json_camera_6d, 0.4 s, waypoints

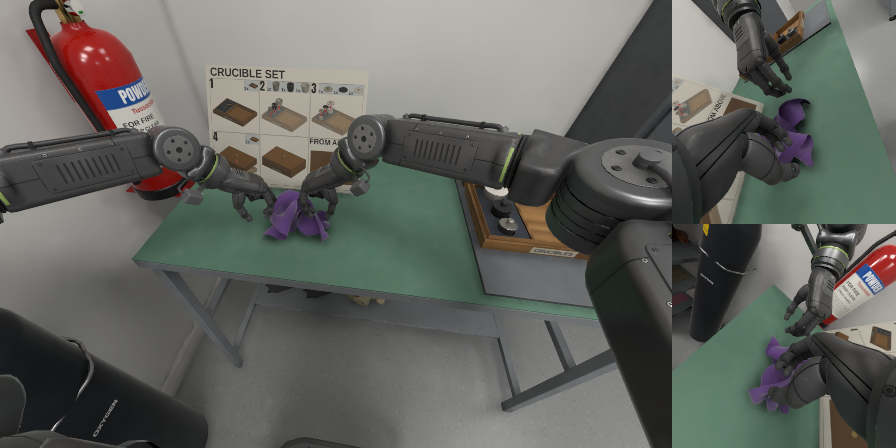R -34 -24 561, 0 70 71, -97 -17 17, 22, tips 13 22 105, 20 57 105, 5 57 106, -8 34 56, -18 33 50. L -167 -20 574, 0 69 72, -91 30 -29, 24, tips 12 -21 105, 20 -58 106, 5 -58 105, -9 -33 55, -18 -33 50. Base. Camera 475, 0 -70 -72
{"right": {"position": [-0.034, -0.024, 0.561], "rotation": [-0.241, 0.694, -0.679, -0.970, -0.171, 0.171], "gripper": 0.022, "thumb": [0.013, 0.022, 0.105], "index": [0.020, 0.057, 0.105], "middle": [0.005, 0.057, 0.106], "ring": [-0.008, 0.034, 0.056], "little": [-0.018, 0.033, 0.050]}, "left": {"position": [-0.167, -0.020, 0.574], "rotation": [0.418, 0.654, -0.630, -0.908, 0.302, -0.289], "gripper": 0.024, "thumb": [0.012, -0.021, 0.105], "index": [0.020, -0.058, 0.106], "middle": [0.005, -0.058, 0.105], "ring": [-0.009, -0.033, 0.055], "little": [-0.018, -0.033, 0.050]}, "base": [0.000, 0.000, 0.000]}

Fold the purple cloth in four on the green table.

{"right": {"position": [-0.034, 0.004, 0.587], "rotation": [0.057, 0.715, -0.697, -0.998, 0.038, -0.043], "gripper": 0.022, "thumb": [0.013, 0.021, 0.105], "index": [0.020, 0.057, 0.105], "middle": [0.005, 0.057, 0.106], "ring": [-0.008, 0.034, 0.055], "little": [-0.018, 0.033, 0.049]}, "left": {"position": [-0.163, 0.014, 0.604], "rotation": [0.418, 0.654, -0.630, -0.908, 0.303, -0.288], "gripper": 0.024, "thumb": [0.012, -0.021, 0.104], "index": [0.020, -0.057, 0.105], "middle": [0.005, -0.058, 0.105], "ring": [-0.009, -0.034, 0.055], "little": [-0.018, -0.033, 0.050]}, "base": [0.000, 0.000, 0.000]}
